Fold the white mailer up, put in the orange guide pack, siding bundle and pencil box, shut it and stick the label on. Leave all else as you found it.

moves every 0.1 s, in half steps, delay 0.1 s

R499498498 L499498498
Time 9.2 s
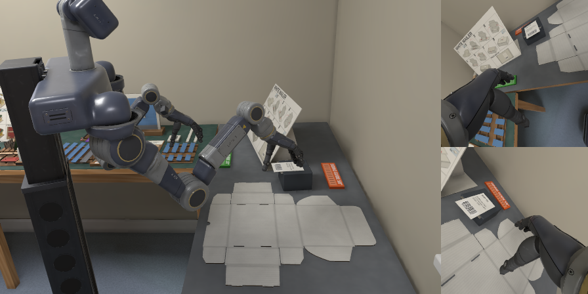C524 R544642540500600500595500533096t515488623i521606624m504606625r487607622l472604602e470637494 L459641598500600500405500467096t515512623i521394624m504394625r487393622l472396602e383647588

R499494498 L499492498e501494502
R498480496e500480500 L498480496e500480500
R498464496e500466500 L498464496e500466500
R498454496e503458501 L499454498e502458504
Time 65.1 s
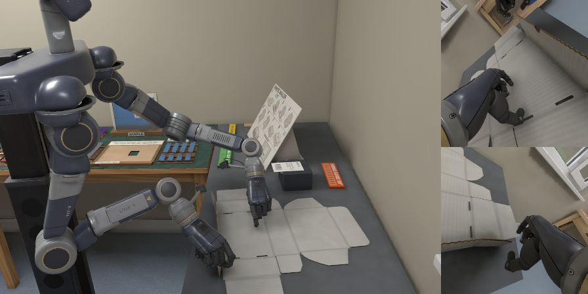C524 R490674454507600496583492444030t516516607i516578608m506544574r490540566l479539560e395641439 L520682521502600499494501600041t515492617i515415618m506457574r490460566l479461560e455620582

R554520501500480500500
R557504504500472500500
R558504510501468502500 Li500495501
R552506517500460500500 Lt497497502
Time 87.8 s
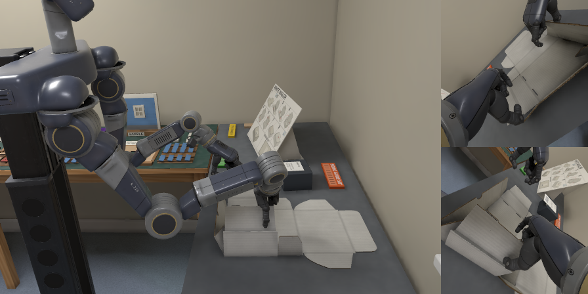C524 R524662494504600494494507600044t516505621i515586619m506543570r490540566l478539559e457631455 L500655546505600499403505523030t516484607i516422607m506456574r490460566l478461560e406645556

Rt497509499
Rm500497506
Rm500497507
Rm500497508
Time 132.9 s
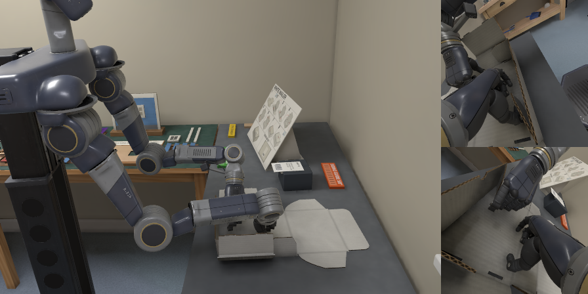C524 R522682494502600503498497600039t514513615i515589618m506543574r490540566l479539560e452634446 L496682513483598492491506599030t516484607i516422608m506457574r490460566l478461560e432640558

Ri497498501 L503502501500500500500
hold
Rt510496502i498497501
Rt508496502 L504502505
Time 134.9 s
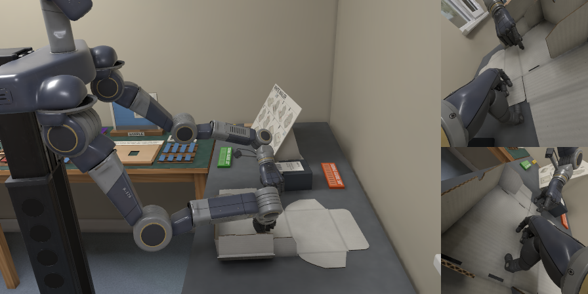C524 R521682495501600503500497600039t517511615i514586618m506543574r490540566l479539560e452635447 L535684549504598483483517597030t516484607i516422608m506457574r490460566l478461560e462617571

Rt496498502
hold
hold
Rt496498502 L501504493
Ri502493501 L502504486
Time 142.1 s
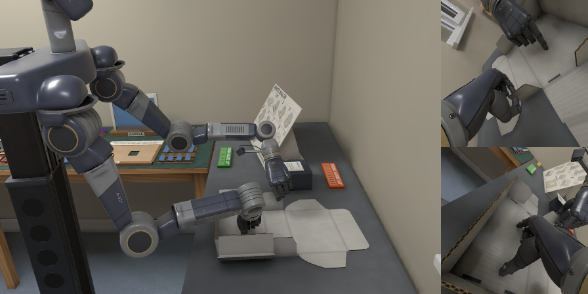C524 R510682498501600501499499600075t516485622i515606624m506543574r490540566l479539560e443639447 L542672535520598500496501600001t518467606i519445608m506457574r490460566l479461560e459622564

Rt499509503 Lt500498500i501503499m499500500r499500500l501500500
Rt499510503 Li500500501m500500501
Lt501494497i501505498m500500499r500500499l500500499
Lt502486492i503512492m500500497r500500497l500500497
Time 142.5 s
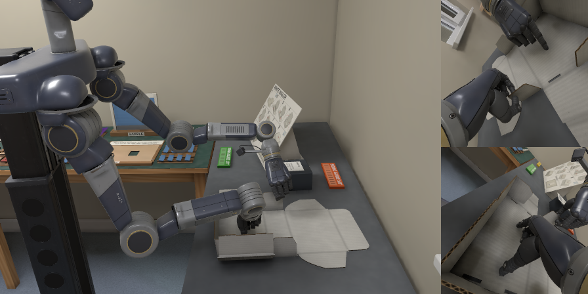C524 R510682497501600501499499600074t516486622i515606623m506543574r490540566l479539560e443639447 L542672535520598500496501600000t518465606i519448607m506457574r490460566l479461560e459622564

Rt499511503 Lt502482489i503515488
Lt502484491i503514490m500500497r500500497l501499497
Ri499498501 Lt502487493i503512492m500500497r500500497
Rt498512503 Lt501491496i502508495m500500497l501499498
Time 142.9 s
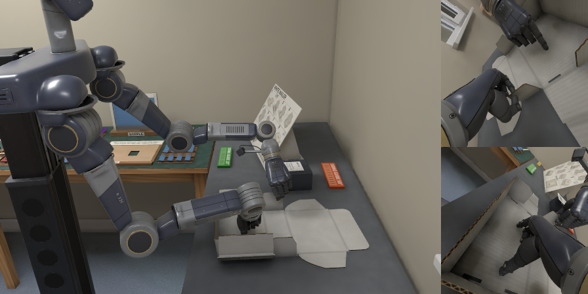C524 R510682497501600500499500600074t516486622i515607623m506543574r490540566l479539560e443639447 L542672535520598500496501600000t518463605i519449607m506457570r490460562l479460556e459622564

Lt501492496m500500497r500500497l500500498
Lm500500497l500500498
Li502508495m500500497r500499497l500500498
Rt498511503i500497501
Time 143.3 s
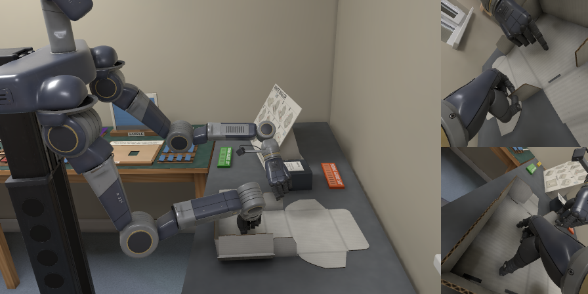C524 R510682497501600500499500600074t515486622i515607623m506543574r490540566l479539560e443639447 L542672535520598500496501600000t518463606i519449607m506456566r490460559l479460553e459622564

L501500502m500499498l500499498
Rt498510502i500496501
L500500500m500499498r500499499
hold
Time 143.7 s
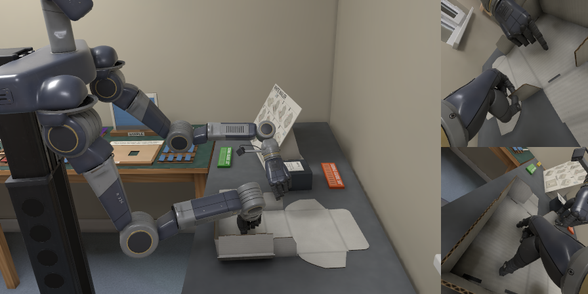C524 R510682497501600501499499600075t515485622i515607623m506543574r490540566l479539560e442639447 L542672535520598500496501600000t518463606i519449607m506455563r490459557l478459551e459622564

Rt497509502
Rt497508502i499495502 Lr499498499l500499500
Rt497508501
hold
Rt497507501i500495501
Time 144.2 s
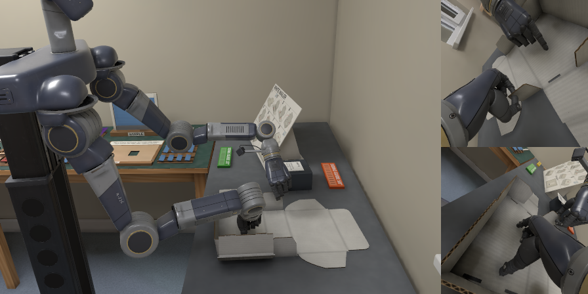C524 R510682497501600500499500600075t515485622i515606623m506543574r490540566l479539560e443639447 L542672535520598500496501600000t518463606i519449607m506455562r490457556l478458551e459622564

L496496500500500496500
L485490501500500491500
Ri499494502 L476486500501500488500
Rt496508501i499492502 L471486499500500487500i502509494
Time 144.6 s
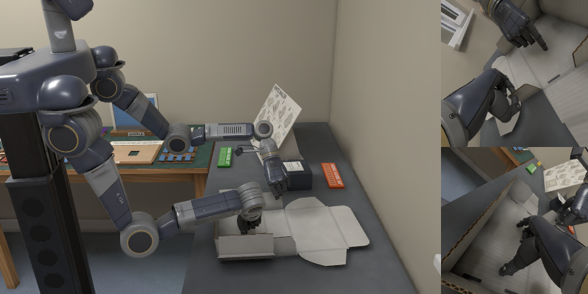C524 R510682497501600500499500600075t516485622i516607623m506543574r490540566l479539560e443639447 L540670535525597500496501600000t518463606i519449607m506455562r490457556l478458551e453627565

Ri500491503 L464488499500500487500t501489495i502511493
Ri500489503 L458490500499500485500t502487493i503512491
Rt496508502i500487504 L453494500500500482500t502485491i503514489
Ri499486504 L451500499500500482500t502484490i503516488
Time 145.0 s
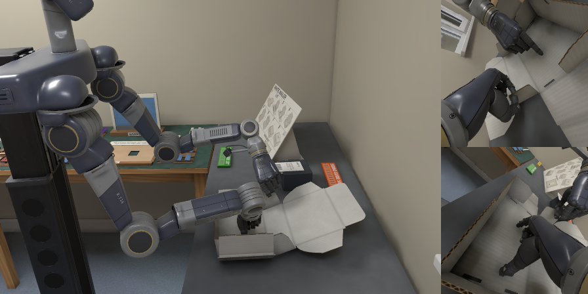C524 R510682497501600500499500600075t515485621i516607623m506543574r490540566l479539560e443639447 L533667535537593500496502600000t517463606i519449608m506455562r490457556l478458551e441635565

Ri499485504 L451508499501500484500t503482488i504517486
Rt496509502 L451514499501500484500
Ri499486503 L453520498501502484500t503480487i504519485
L458526500500500487500
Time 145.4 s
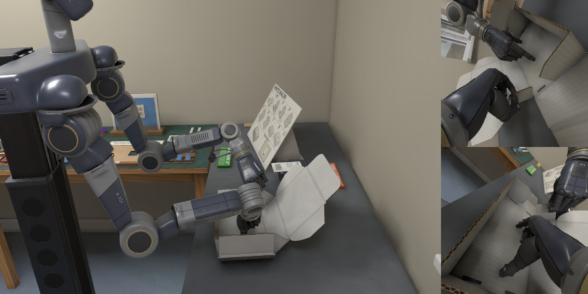C524 R510682498501600501499499600075t515484621i516605624m506543574r490540566l479539560e442639447 L523667535550587500496502600000t517463606i519449608m506455562r490457556l478458551e425642562

Ri499486503 L467530500501500488500
L473532499501500488500
R499532494i499486503 L478532500500500491500
L482530500501500493500
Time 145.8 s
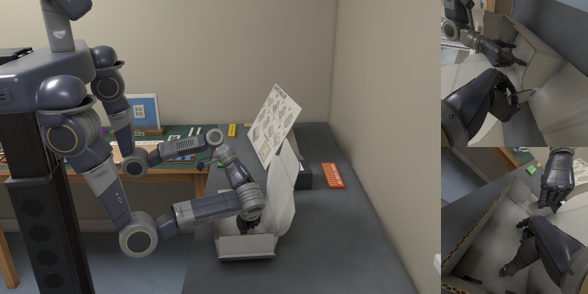C524 R510682498501600501499499600075t514484621i515605624m506543574r490540566l479539560e442639447 L516671535559581500496502600000t517463606i519449608m506455562r490457556l478458551e414644559

L491524500
L498516501500500500500
hold
Rt498509502
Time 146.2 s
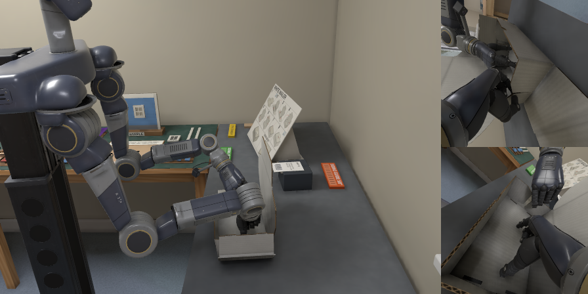C524 R510682498501600501499499600075t514484621i515605624m506543574r490540566l479539560e443639447 L514673535562578500497502600000t517463606i519449608m506455562r490457556l478458551e411644558

hold
hold
hold
hold
hold
Ri500486503
hold
hold
Rt499508502
hold
hold
hold
hold
hold
hold
hold
hold
hold
hold
hold
Lt504480488
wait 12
Rt499508501
hold
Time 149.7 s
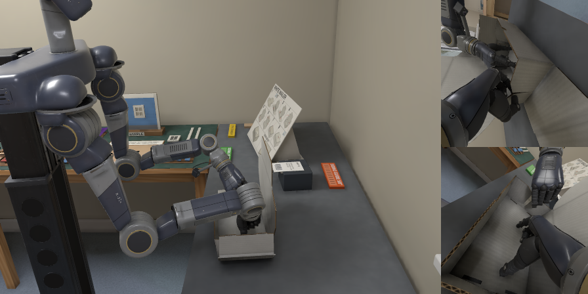C524 R510682498501600501498499600075t515485622i515605623m506543574r490540566l479539560e443639447 L514673535562578500497502600000t517463606i519449608m506455562r490457556l478458551e411644558

hold
Rt497508501
Rt499508502
hold
Rt499508502
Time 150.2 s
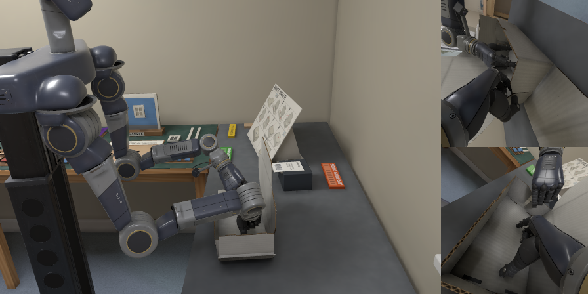C524 R510682498501600501498499600075t515484621i515605623m506543574r490540566l479539560e443639447 L514673535562578500497502600000t517463606i519449608m506455562r490457556l478458551e411644558

Ri499486503
Rt499509502
Rt499509502
hold
hold
Rt499509502
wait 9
R498508496
R497482499
R497446499 L504510500
R496412497t501499501i500504500
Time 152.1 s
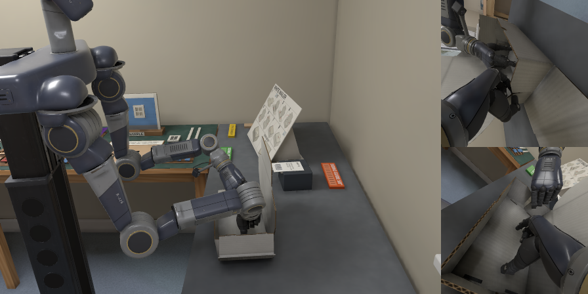C524 R510679498500600501498499600061t514492623i514593626m506543574r490540566l479539560e443639447 L515674535562579500497502600000t517463606i519449608m506455562r490457556l478458551e411645558

R492390493t501496500i500512498
R489380490t501496500i501511498
R490380483i501506498
R491392471503500501500
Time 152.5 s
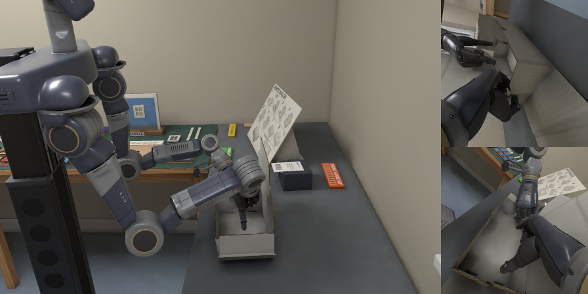C524 R509657496500600502499498600069t515489623i515603625m506543574r490540566l479539560e447637446 L515674535562579500497502600000t517463607i519449608m506455562r490457556l478458551e411644558

R492436433505500502500i500503499
R494482394510500502500
R495506378512502501500e478504453
R494514376512502501500e478498435
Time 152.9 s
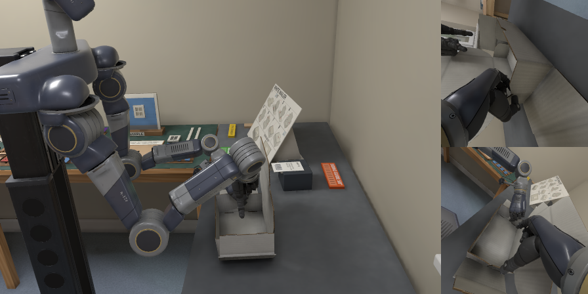C524 R507643479500600508499492600071t515488623i515605624m506543574r490540566l479539560e448636439 L515674535562579500497502600000t517463607i519449608m506455562r490457556l478458551e411644558

R494516376510500502500e478492422
R494514376509500500500e478484417
R496514380511500499500e478476415
R496514389510500502500e478470417 Lt505480487
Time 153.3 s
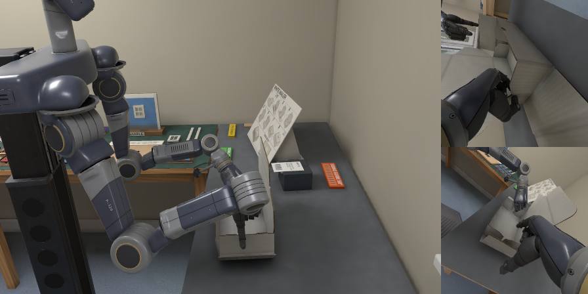C524 R507645455500599515500485599071t515488623i515606624m506543574r490540566l479539560e444634426 L515674535562579500497502600000t517463607i519449608m506455562r490457556l478458551e411644558

R496510413507502501500e484472434
R497506442504502500500e488478457
R498502472e496488478
R498500492
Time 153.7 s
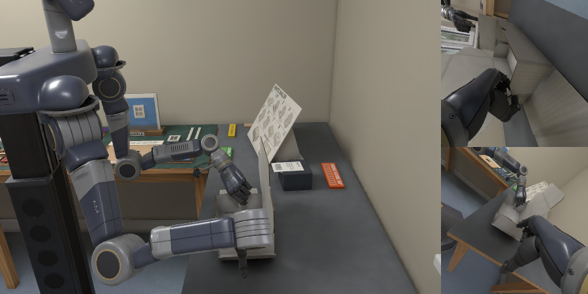C524 R506648434499598521501479598072t515488623i515606624m506543574r490540566l479539560e440628411 L515674535562579500497502600000t517463607i519449608m506455562r490457556l478458551e411644558

hold
hold
hold
hold
R498498505
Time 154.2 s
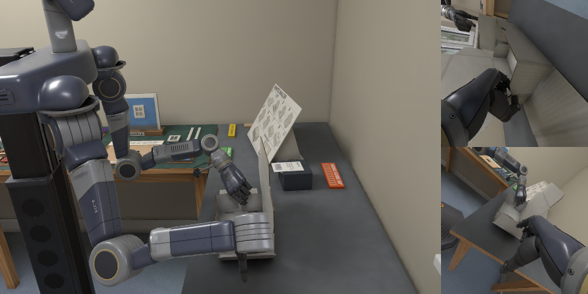C524 R506648434499598521501479598072t515488623i515606624m506543574r490540566l479539560e440628411 L515674535562579500497502600000t517463607i519449608m506455562r490457556l478458551e411644558

hold
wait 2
Rm500500501
Ri502500500m499501512r500500503l501500501
Ri504500500m498512532r499501525l501498514
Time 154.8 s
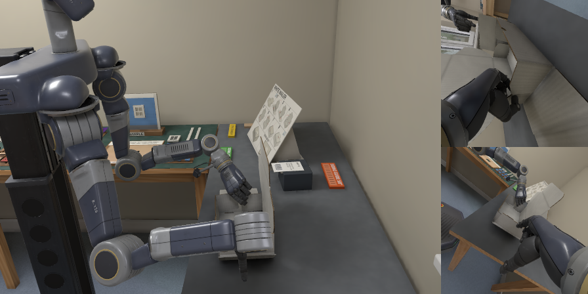C524 R506648434499598521501479598071t515488623i515605624m506543575r490540566l479539560e440628411 L515674535562579500497502600000t517463607i519449608m506455562r490457556l478458551e411644558

Ri505501500m498541546r497526550l499510538
Rm499554536r496557549l494542545
Rm500543515r499557527l492562526
Ri501503499m500525502r501533506l495551503
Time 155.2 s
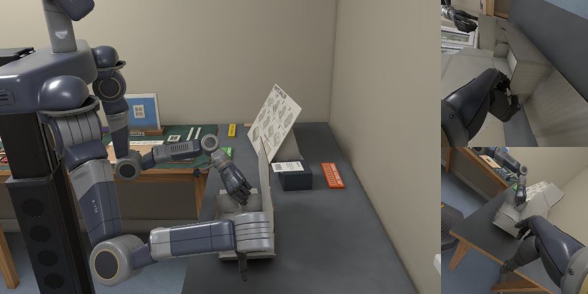C524 R506648434499598521501479598094t515488623i520603625m504589626r487580623l475565607e440628411 L515674535562579500497502600000t517463607i519449608m506455562r490457556l478458551e411644558

Rm500512499r501516498l499523495
Rr500509498l500508496
R498512505502500499500t500502501i500499501m500499500r499503498l500501499e494500496 L498504501t505483490i504517487
R498536510504502500500t500509502i500495501m500495500e485502496 L498500501t505484491i504515488
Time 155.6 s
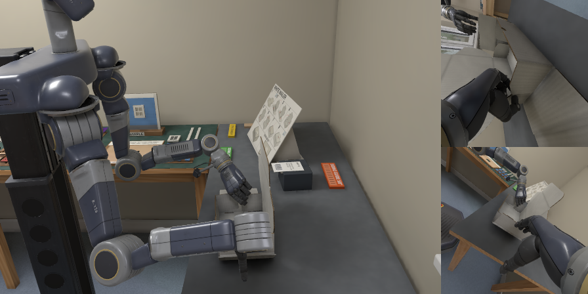C524 R506648435499598521501479598096t515488623i521604625m504606625r488605622l472601604e440628411 L515674535562579500497502600000t517463607i519449608m506455562r490457556l478458551e411644558

R498554514504502500500t500505501i500494501m500495500r500496500l500498501e485510505 L498496501t504486492i503514489
R498560519506502499500t500505501i500496500m500495500r500495500e487514515 L498496501i503513490
R498558519509502500500t500503501i500499500m500499500 L498498501t504487493
R497552517511500499500t500510502i500496501m500498500 Lt503489495i502511492
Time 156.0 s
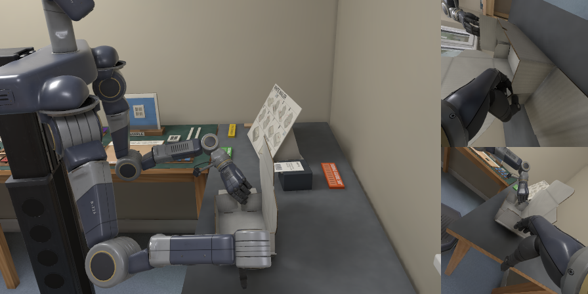C524 R506660438499597526502474597089t515495625i521598626m504600625r487600622l473597606e437631413 L515673535561579500497502600000t518463607i519449608m506455562r490457556l478458551e411644558

R497538521513500498500t500501499i500496500m500495500r500495500l499498501 Lt503494497i502508495
R498522528515500499500r500495500 Lt503493497i502509494
R499510531518500500500t500498498i500499499m500495500r500496500 Lt503491496
R499502536518500500500t500499500i500501500m500499500r500498500 Lt503490495i502510493
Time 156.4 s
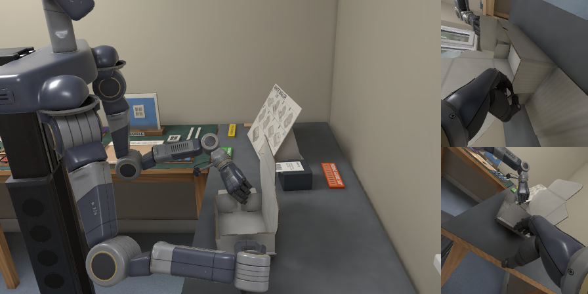C524 R506667443499593537502464593082t515498624i521594626m504595625r487595621l472595607e436633417 L515673535561579500497502600000t518463607i519449608m506455562r490457556l478458551e411644558

R498496538518500500500t500507501i500497500m500498500r500494500l500496502 Lt503489494i503511492
R497492539518500500500t500514501i500492501m500496500
R497490539520500500500t501521500i500489500m500494500
R499490540520500500500t501518499i500490500m500494500
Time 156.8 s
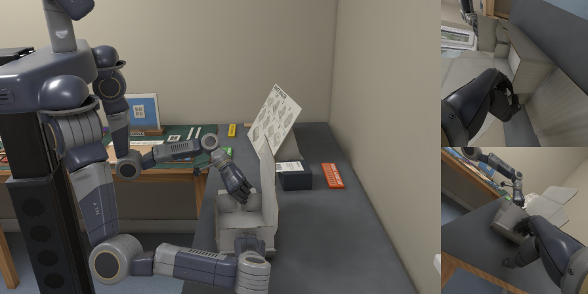C524 R506666452499587549502451587067t515508625i521588626m504591625r487589621l472591609e436635420 L515673535561579500497502600000t518463607i519449608m506455562r490457556l478458551e411644558

R498490543520500500500i500493499m500493499r500495500l501495500
R496492544521500499500t499492499i500500499m500496500
R497494546520500500500t499493500i500498500m500495501r500495500l500495500
R497496550513500500500t499495500m500496501r500495500l500496500
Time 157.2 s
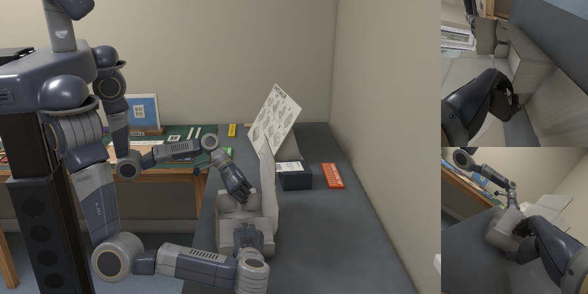C524 R506664462499578562502438578051t515516624i521581625m504583625r487584621l473585609e436636424 L515673535561579500497502600000t518463607i519449608m506455562r490457556l478458551e411644558

R498496552t500505500i500498500m499500500
R498496552496500500500t501513498i500495499m500500499l500498500
R499498549482500500500t501510499i500497500e492506506
R497500546471500500500t500501500i500501500
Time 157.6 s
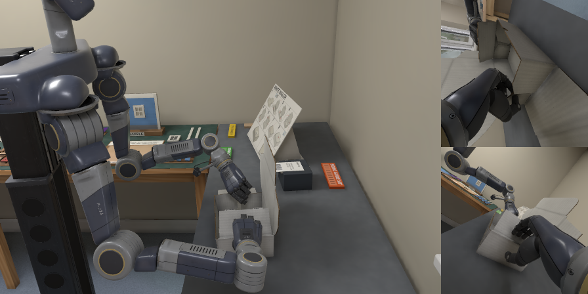C524 R506664473498578563502437578040t516523623i521575625m504581625r487580621l473582609e434638428 L515673535561579501497502600000t518463607i519449608m506455562r490457556l478458551e411644558

R497502537466502498500t499493501m500497501r500498500l500498500
R499504525464502499500t499492501
R498508519464500499500t499494500
R498510514464500499500t500497500m500499500
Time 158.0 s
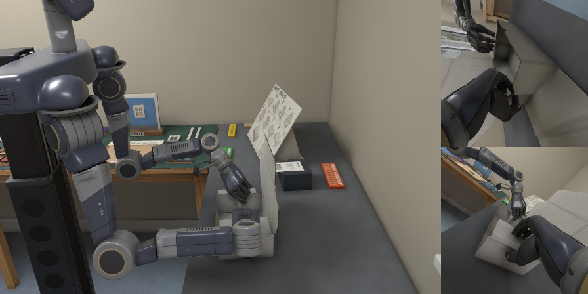C524 R506665479499591541503459591046t515517624i521577625m504578625r487579622l473580609e434638428 L515673535561579501497502600000t518463607i519449608m506455562r490457556l478458551e411644558

R497508508469500499500m500499500
R500504504478500500500
R499502503487500500500t500501500
hold
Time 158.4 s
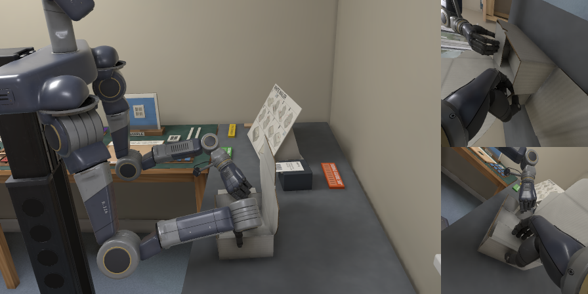C524 R506667480499598521502479598047t515515624i521577625m504577625r487578622l473580609e436638428 L515673535561579501497502600000t518463607i519449608m506455562r490457556l478458551e411644558

hold
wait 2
R497500499
hold
Rm499500500
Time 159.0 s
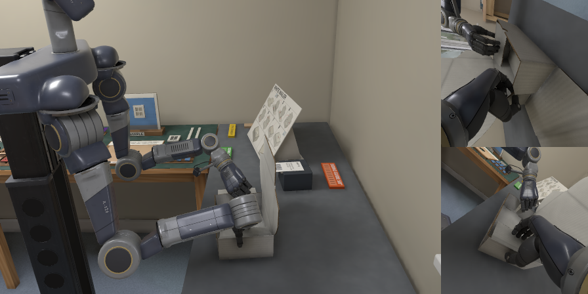C524 R505667480499598520502480598047t515515624i521577625m504577625r487578622l473580609e436638428 L515673535561579500497502600000t518463607i519449608m506455562r490457556l478458551e411644558

hold
R498500501
hold
R498502501496500500500t500505500i500496500m501500500r500495500l500496500
R499504503487498500500
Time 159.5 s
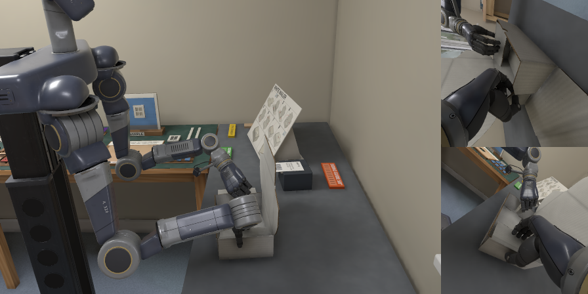C524 R505667480499598519502481598046t515516624i521576625m503577625r487577622l473579609e436638428 L515673535561579501497502600000t518463607i519449608m506455562r490457556l478458551e411644558

R497508504479498499500t500501500i500501500r500495500l500495500
R497512504475498499500t501506499i500499500m500497499
R499516503473498499500t501507499i500498500m500496499r500498500
R499518503476498500500m500497500r500498500l500498500
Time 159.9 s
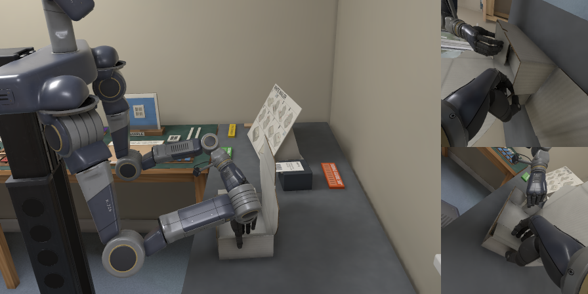C524 R505670479500600501501499600040t515520624i521574625m504575625r488572622l472574609e439636427 L515673535561579501497502600000t518463607i519449608m506455562r490457556l478458551e411644558

R498518501482498500500t500506499i500497500m500497500r500498500l500498500e513492494
R497518499488500499500t500507499i500497500m500497500r500498500l500498500
R498518496493500499500t500509499i500496500m500497500r500498500l500498500
R498518496498500501500t500509499i500496500m500497500r500497500l500498500
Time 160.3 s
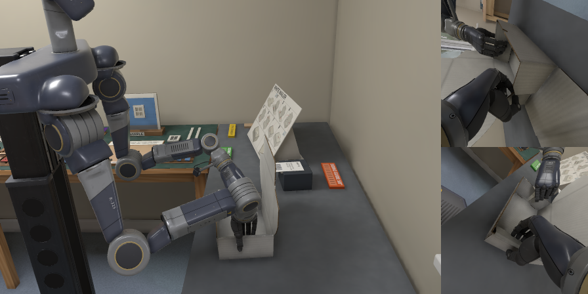C524 R505674479500600491500509600032t515524623i521570625m504572625r488570621l472572609e441635426 L515673535561579501497502600000t518463607i519449608m506455562r490457556l478458551e411644558

R500516496504500500500t501510499i500495500m500497500r500497500l500497500
R499512494506500499500t501511498i500495499m500496500r500497500l500497500
R497510495506500499500t501512498i500494499m500496500l500497500
R497510495507500501500t501512497i500493498m500495499r500497499l500497500
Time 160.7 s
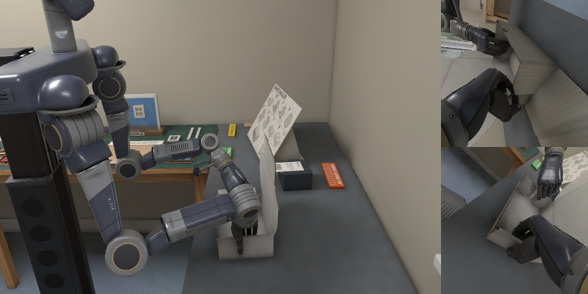C524 R505676477501600494500506600023t515529623i521567625m504568625r488567622l472568609e439636427 L515673535561579501497502600000t518463607i519449608m506455562r490457556l478458551e411644558

R499512494509500500500t501513497i500492498l500497500
R498514492509500500500t501514496i500491498m500495499
R498514492507502501500t501515496
R498516490505502502500i500491498m500495499 Lt502489495
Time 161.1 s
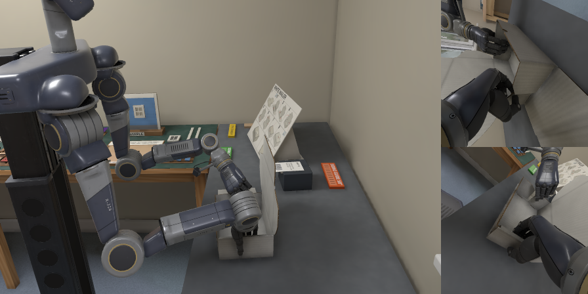C524 R505677477501600501500499600021t515531623i521566625m504567625r487567621l472565609e438637427 L515673535561579500497502600000t518463607i519449608m506455562r490457556l478458551e411644558

R498516490505500502500t502516495i499490497m500494498
R498518492t502517494r500498500
R498518492t502518494
Rt502519493i500489497m500493498
